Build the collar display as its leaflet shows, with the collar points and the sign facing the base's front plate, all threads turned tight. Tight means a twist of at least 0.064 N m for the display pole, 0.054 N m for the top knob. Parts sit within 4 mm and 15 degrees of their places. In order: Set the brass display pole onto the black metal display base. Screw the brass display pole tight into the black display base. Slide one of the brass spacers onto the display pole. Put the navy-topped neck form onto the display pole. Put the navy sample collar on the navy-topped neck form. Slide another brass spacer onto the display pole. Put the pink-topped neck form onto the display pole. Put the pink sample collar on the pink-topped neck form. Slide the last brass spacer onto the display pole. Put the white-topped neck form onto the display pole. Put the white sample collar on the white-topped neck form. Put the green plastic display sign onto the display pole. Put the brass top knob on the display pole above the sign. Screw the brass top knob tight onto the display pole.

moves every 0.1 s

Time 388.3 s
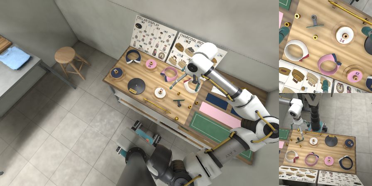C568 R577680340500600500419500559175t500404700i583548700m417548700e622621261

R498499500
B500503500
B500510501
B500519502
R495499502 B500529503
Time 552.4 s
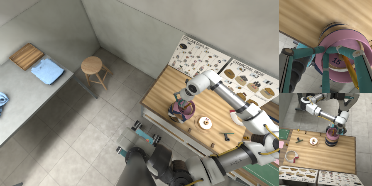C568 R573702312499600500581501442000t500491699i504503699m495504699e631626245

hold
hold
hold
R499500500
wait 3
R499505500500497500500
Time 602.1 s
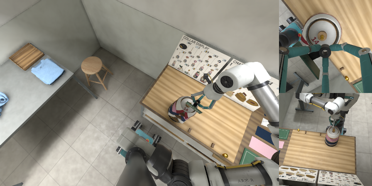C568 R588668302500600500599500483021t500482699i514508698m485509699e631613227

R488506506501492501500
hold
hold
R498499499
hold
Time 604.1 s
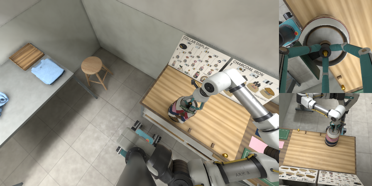C568 R585686304502600498600498492021t500482698i514508699m485509699e633619232

hold
Rt500507498i491494497m510493496
R499499500t500499500i499500500m500500501
Ri501500500m499500500
Rt500499500i501501500m499501500
Rt500498500i502501500m499501499
Rt500497500i502501500m498501500
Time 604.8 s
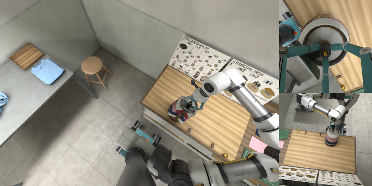C568 R585686304502600498600497492027t500479699i516510699m483510699e633619232

Rt500491500i508505500m492504500
Ri508505500
hold
Ri503501500
Rt500500501
hold
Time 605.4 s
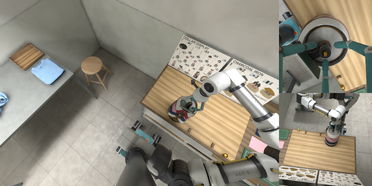C568 R585686304502600498600497492045t500471699i525514699m475514699e633619232

R498493500
R498481500
R501468496
R507458490e498486483
R517462479500499500500
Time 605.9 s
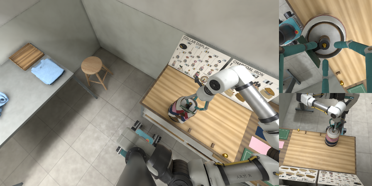C568 R587676302502600498600497492045t500471700i525514699m475514699e632616230

R529475466
R538491457
R543501452500499501500
R543508452e509527437
R541514453e505528438
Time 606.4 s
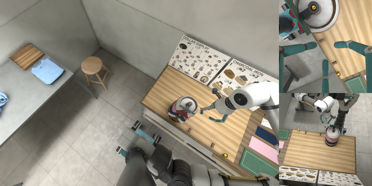C568 R604673284501600499600499494045t500471700i525514699m475514699e636622208

R539521455500499500500
R537528458
R536534460499498499500
R534537461
R534538462500499500500
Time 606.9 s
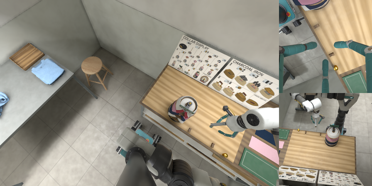C568 R620687266501600499600499496045t500471700i525514699m475514699e635636185

R533539462500499500500
R534539462
R534540462
R534539463500499500500
R534539462
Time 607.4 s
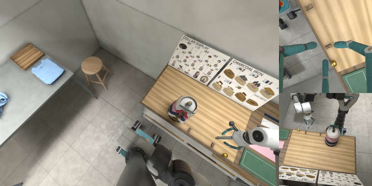C568 R636705250500600499600500497045t500471700i525514699m475514699e628649165

R534539462500499500500
R534539462e477520468
R534539462500499499500e478519472
R534539462500499500500e479518474
R533538463500498500500
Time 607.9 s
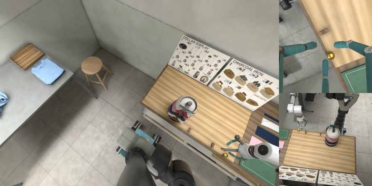C568 R651723233499600500600501499045t500471700i525514699m475514699e618657152

R532537464
R529533468
R523526474
R515517483
R507508491
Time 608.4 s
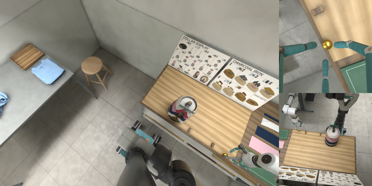C568 R662735222499600500600501500045t500471700i525514699m475514699e613659147

hold
hold
hold
R499509501
R500519502
R501525502e503503504
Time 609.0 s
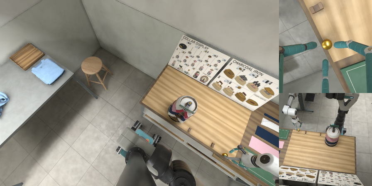C568 R662737221499600500600501500045t500471700i525514699m475514699e614659147

R501524502e502502502
R499522501
R498520500
R498513500
hold
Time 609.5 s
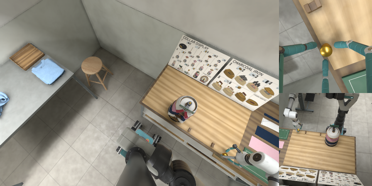C568 R663748222499600499600501500045t500471700i525514699m475514699e615659149

hold
hold
Rt500503500i498499501m502499501
Rt500505500i496498501m504498501
Rt500505500i496498500m504498500
Rt500505500i495497500m505497500
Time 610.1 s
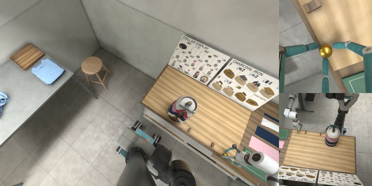C568 R663749222499600500600501500037t500476700i522513700m478513700e615659149

Rt500505500i495497500m505497500
Rt500505500i495497500m505497500
Rt500505500i495497500m505497500
Rt500505500i499500500m501499500
Rt500504499i494497498m506497498
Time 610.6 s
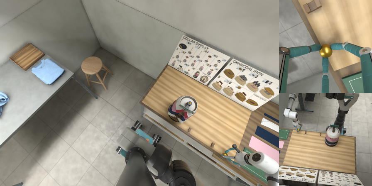C568 R663749222499600500600501500026t500482700i518511700m482510700e615659149

Rt500509497i487493495m513493495
Rt500513495i481488492m519489492
Rt500513495
R499496500
R499486500m518490493
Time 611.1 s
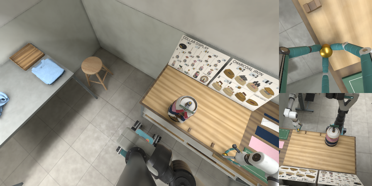C568 R663749222499600499600501500024t500483699i517510699m484509699e615659149

R498473501501499500500
R492460506501496500500
R485452513500493500500e500501500
R476451524500487500500
R468454533499483500500
